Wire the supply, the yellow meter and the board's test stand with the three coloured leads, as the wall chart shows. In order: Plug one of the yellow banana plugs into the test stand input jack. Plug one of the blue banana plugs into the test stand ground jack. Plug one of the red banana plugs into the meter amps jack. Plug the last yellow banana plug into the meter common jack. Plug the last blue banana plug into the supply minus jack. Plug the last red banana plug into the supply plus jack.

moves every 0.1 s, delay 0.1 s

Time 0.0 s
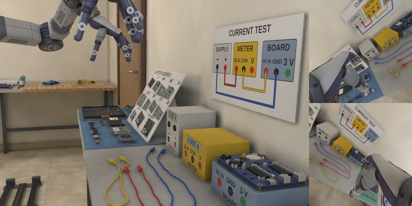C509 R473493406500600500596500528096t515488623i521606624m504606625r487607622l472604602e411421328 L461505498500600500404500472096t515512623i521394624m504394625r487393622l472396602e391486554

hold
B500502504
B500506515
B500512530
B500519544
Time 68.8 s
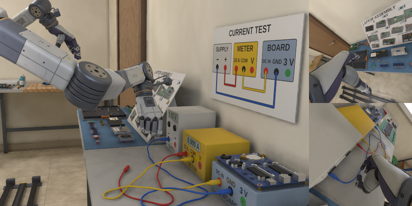C509 R495571494494599515543516411008t518531607i518564608m506543574r490540566l479539559e456522433 L401505580500600500431500428096t515512623i521394624m504394625r487393622l472396602e312486594

R485500470499480495500
R486500470499481495500
R486500469499481495500
R485501468499481495500
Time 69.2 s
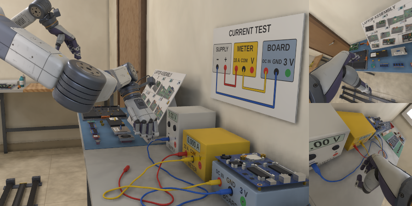C509 R490570482498599513566511426008t518531607i518564608m506543574r490540566l479539559e455520414 L401505580500600500431500428096t515512623i521394624m504394625r487393622l472396602e312486594

R484503467500481495500
R484504466500480495500
R484504465499481495500
R484504465499481495500
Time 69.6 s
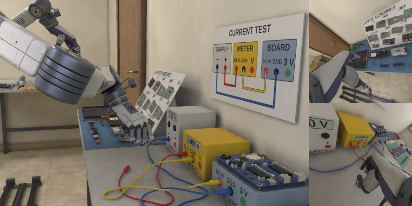C509 R484571469502599513584505446008t518531607i518564608m506543574r490540566l479539559e452511395 L401505580500600500431500428096t515512623i521394624m504394625r487393622l472396602e312486594

R485507468499481495500
R487511473500482495500
R490517480500485496500
R495520489500489497500
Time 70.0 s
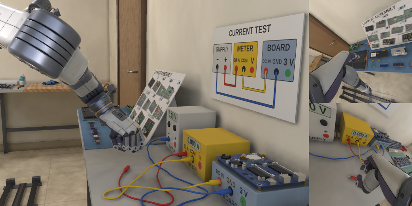C509 R478574457506599512595498469008t518531607i518564608m506543574r490540566l479539559e449497381 L401505580500600500431500428096t515512623i521394624m504394625r487393622l472396602e312486594

R498519496499492498500
R500512499
R500504500500499500500
hold
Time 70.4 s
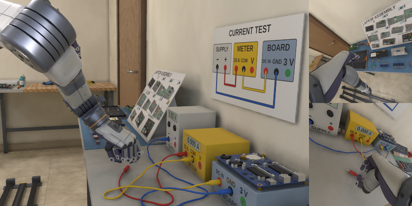C509 R477581454507599512598495481008t518531607i518564608m506543574r490540566l479539559e448496379 L401505580500600500431500428096t515512623i521394624m504394625r487393622l472396602e312486594

hold
hold
R501506500
R500512500
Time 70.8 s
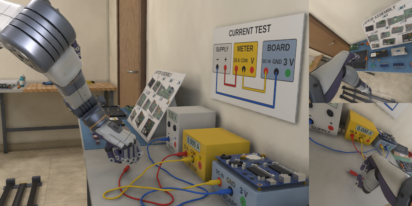C509 R477581454507599513598496480008t518531607i518564608m506543574r490540566l479539559e448496379 L401505580500600500431500428096t515512623i521394624m504394625r487393622l472396602e312486594

R499515500
R500513500
R501511500
R500509500
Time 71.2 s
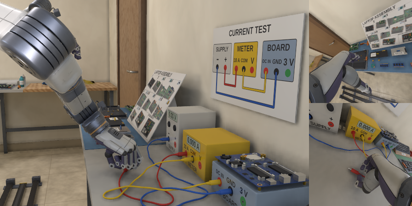C509 R477586454507599513598496480008t518531607i518564608m506543574r490540566l479539559e447499380 L401505580500600500431500428096t515512623i521394624m504394625r487393622l472396602e312486594

R499506500
hold
R500501500
Rt499504500i500495500
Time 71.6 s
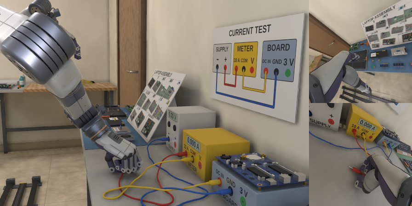C509 R477588454507599513598496480007t518531606i518564608m506543574r490540566l479539559e447501380 L401505580500600500431500428096t515512623i521394624m504394625r487393622l472396602e312486594

hold
Rt500504500i501495500
Ri500495500
Ri500495500
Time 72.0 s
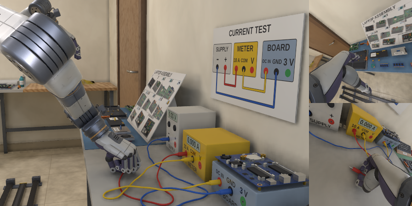C509 R477588454507599513598496480001t517535606i518559608m506543574r490540566l479539559e447501380 L401505580500600500431500428096t515512623i521394624m504394625r487393622l472396602e312486594

Rt500501501i500495500
Rt500497500i501495499
Rt500503498i501495497m500500499
Rt502513492i503488491m500500497r500501498l500500498
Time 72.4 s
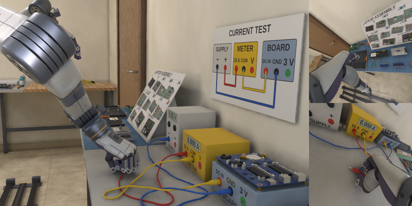C509 R477588454507599513598495480000t518535606i519554608m506543574r490540566l479539559e447501380 L401505580500600500431500428096t515512623i521394624m504394625r487393622l472396602e312486594

Rt502518490i503486489r500500497l501500497
R500498500t501513493i502489493m500500497r500500497
R500490500500501500500t501509496i502491496m500500497r500500497l501501497
R501481501501502500500m500500497r500500497
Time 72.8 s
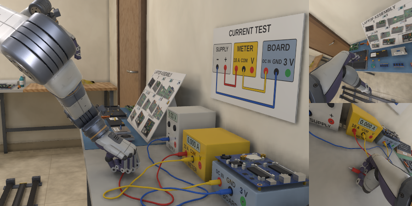C509 R477588454507599513598496480000t517538605i520553607m506543571r490540563l479539557e447501380 L401505580500600500431500428096t515512623i521394624m504394625r487393622l472396602e312486594

R502476504502505501500t502510495i502490494m500500497r500500497l500500498
R504476508503509501500i502489494m500500497r500500497l500500498
R508482513504513501500
R511487519505516501500m500500497r500501497l500501498
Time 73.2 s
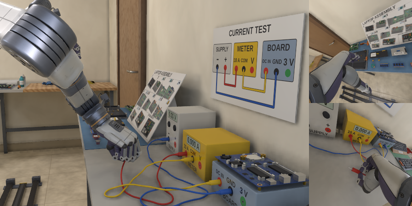C509 R478579456507599515596497472000t517537605i519553608m506543567r490540559l479540554e448497380 L400505580500600500431500428096t515512623i521394624m504394625r487393622l472396602e312486594

R513490523506519502500
R513490524506520502500
R513492524506520502500t502511494m500501498r499501499l500501499
R513494523506519502500
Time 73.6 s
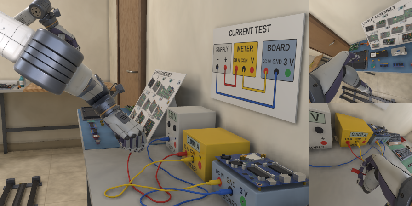C509 R483575465509597521586503448000t517537605i520553608m506543565r490541557l478541552e449506386 L401505580500600500431500428096t515512623i521394624m504394625r487393622l472396602e312486594

R514496524506519501500e505523529
R514498525506519501500m500501499r500501499
R514501525506519501500
R514504526506520502500
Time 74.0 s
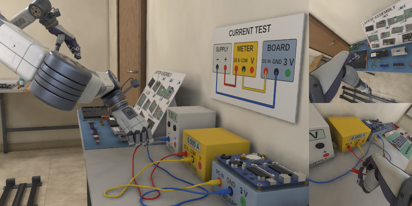C509 R488573475513596526569510429000t517537605i520553608m506545563r490542556l478542551e451516398 L401505580500600500431500428096t515512623i521394624m504394625r487393622l472396602e312486594

R514506526506520502500
R515507526506519502500
R516510524506518501500
R516512522505517501500
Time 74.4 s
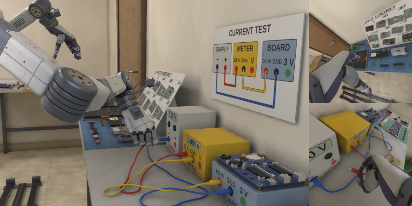C509 R494576485518594529548518414000t517537605i520553608m506545562r490542556l478542551e451525412 L401505580500600500431500428096t515512623i521394624m504394625r487393622l472396602e312486594

R515515515504513500500
R513516508503508500500
R508511503502504500500
hold
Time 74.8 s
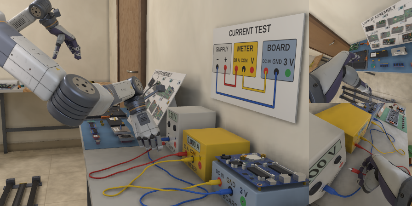C509 R500581490522593531533523409000t517537605i520553608m506545562r490542556l478542551e450529422 L401505580500600500431500428096t515512623i521394624m504394625r487393622l472396602e312486594

hold
hold
hold
R500500500499502503500
R501499501498504506500e505497510
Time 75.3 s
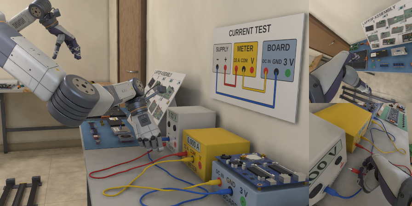C509 R500582490522592531533523408000t517537605i520553608m506545562r490542556l478542551e450530423 L401505580500600500431500428096t515512623i521394624m504394625r487393622l472396602e312486594

R501498503497506509500
R501498503496507512500
R501498504496508514500
R501498504497508513500
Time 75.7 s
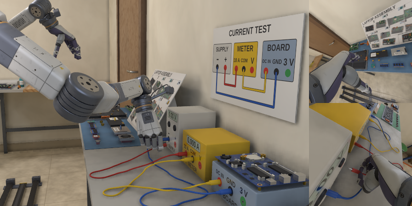C509 R500581491511596526522523405000t517537605i520553608m506545562r490542556l478542551e451529429 L401505580500600500431500428096t515512623i521394624m504394625r487393622l472396602e312486594

R501498503497507510500
R501498502498505508500
R502499502
R504499501
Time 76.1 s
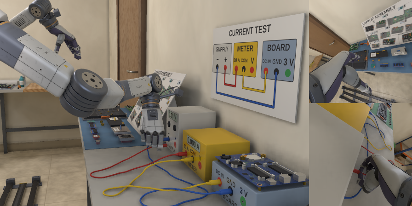C509 R500581492500598522511522403000t517537605i520553608m506545562r490542556l478542551e452527437 L401505580500600500431500428096t515512623i521394624m504394625r487393622l472396602e312486594

R505500501
R506500501
R506500502
R506500502
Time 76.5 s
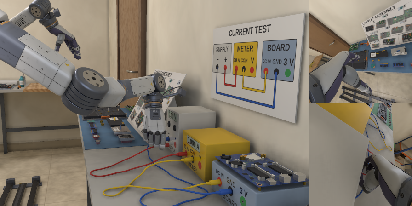C509 R502581493500598522510522403000t517537605i520553608m506545562r490542556l478542551e453526439 L401505580500600500431500428096t515512623i521394624m504394625r487393622l472396602e312486594

R505500502
R506500501
R507500502
R509499502
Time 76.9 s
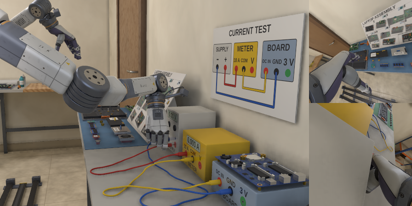C509 R504581493500598522510522403000t517537605i520553608m506545562r490542556l478542551e453525441 L401505580500600500431500428096t515512623i521394624m504394625r487393622l472396602e312486594

R510499503
R511498503t503512494i502488492r500501500
R512497504t503515492i502485490
R513497503t504517490i503483488
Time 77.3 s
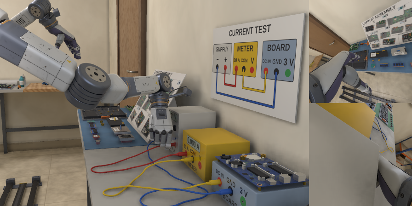C509 R507580494500598521510521403000t515538605i519553608m506545562r490543556l478542551e454524444 L400505580500600500431500428096t515512623i521394624m504394625r487393622l472396602e312486594

Rt505519488i504481486
R509498502t506521486i505479483
Rt507523484i506477481
hold
hold
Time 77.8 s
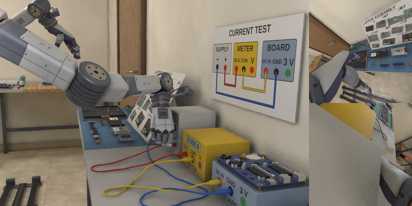C509 R508580494500598521510521403000t514539606i519554609m506545562r490543556l478542551e454523446 L400505580500600500431500428096t515512623i521394624m504394625r487393622l472396602e312486594

R505499501t507523483i506476480
R502500500
R500500500500500500500
R499500499
Rt505517489i504483487m500500502r500499502l501499501
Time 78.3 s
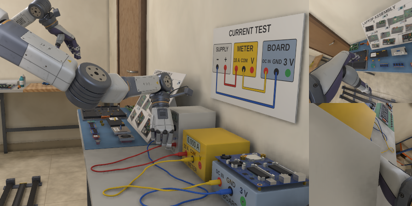C509 R508580494500598522510521403000t515539606i519553609m506545562r490543556l478542551e454523444 L400505580500600500431500428096t515512623i521394624m504394625r487393622l472396602e312486594

Rt503503497i501498496m500499507r500496504l501498503
R500500500t502493501i499509499m500500507r500498508l501498505
Rt502491502i498511500m500499509r500499507
Rt502491503i498510501l500499503
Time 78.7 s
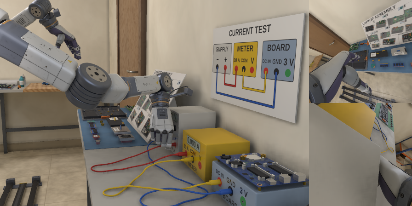C509 R507580494500598521510521403000t516537605i519555607m506544568r490540561l479540554e454523444 L400505580500600500431500428096t515512623i521394624m504394625r487393622l472396602e312486594

Rt501495500i499504500r500500502
Rt500500499m500500502r500500502l500500502
Ri500499500m500500501r500500501
Ri500499500l500500502
R500499500
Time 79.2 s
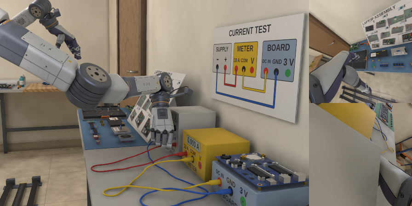C509 R508580494500598521510521403008t517530607i518564608m506543574r490540566l479539558e454523444 L401505580500600500431500428096t515512623i521394624m504394625r487393622l472396602e312486594

R499492499
R497484497t499493500i499506500
R494478496t499489500i499511500
R491475496t499490500e505494487
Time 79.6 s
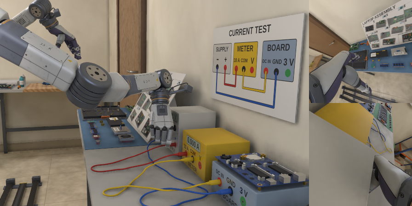C509 R507576494500598521510521403013t517527607i517567608m506543574r490540566l478539559e454523443 L401505580500600500431500428096t515512623i521394624m504394625r487393622l472396602e312486594

R486470496e511484481
R482466495e518470474
R476463493e521459470
R474461492e520453471
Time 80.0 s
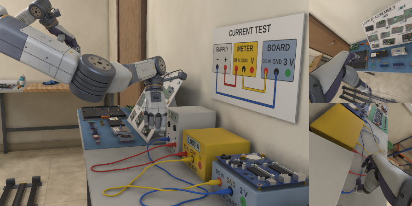C509 R501564492501598521510521403024t516520607i517575608m506543574r490540566l478539559e458517436 L401505580500600500431500428096t515512623i521394624m504394625r487393622l472396602e312486594

R474464492e516456477
R478469493e511463483
R484477495e507473489
R489483497e504482493
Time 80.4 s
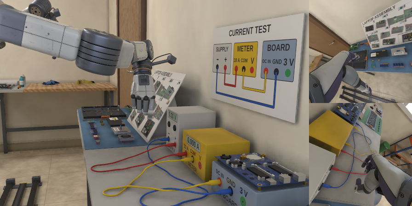C509 R492551489501598521510521403025t516520607i517575608m506543574r490540566l478539559e465501426 L400505580500600500431500428096t515512623i521394624m504394625r487393622l472396602e312486594

R494491499e502490497
R498496500
hold
hold
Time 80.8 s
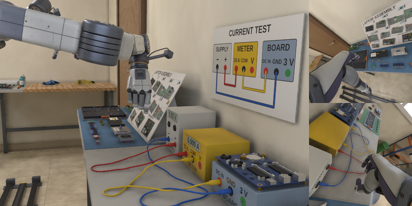C509 R490548488500598521510521403025t516520607i517575608m506543574r490540566l478539559e466496424 L401505580500600500431500428096t515512623i521394624m504394625r487393622l472396602e312486594

hold
hold
hold
hold
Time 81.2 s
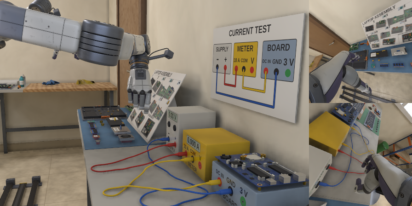C509 R490548488500598521510521403025t516520607i517575608m506543574r490540566l478539559e466496425 L401505580500600500431500428096t515512623i521394624m504394625r487393622l472396602e312486594

hold
hold
hold
hold
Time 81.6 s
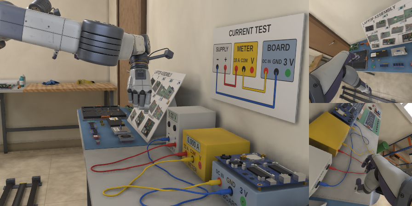C509 R490548488500598521510521403025t516520607i517575608m506543574r490540566l478539559e466496425 L401505580500600500431500428096t515512623i521394624m504394625r487393622l472396602e312486594

done
